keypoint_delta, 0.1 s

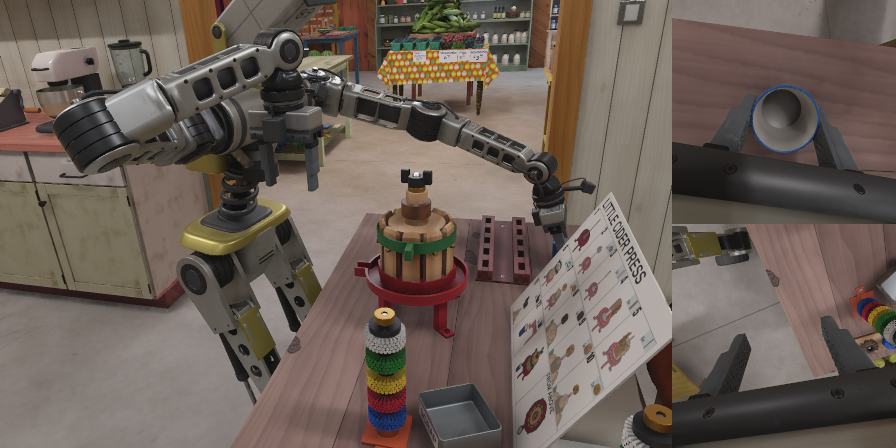R -92 288 829, 0 100 0, 90 0 -44, 71. L 503 592 1101, 32 94 -13, -39 0 -92, 55. Base. Camera 1394, -2 41 91, 100 6 0

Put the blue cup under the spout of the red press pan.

R500500500 L500499500502500505498500495 B500500500
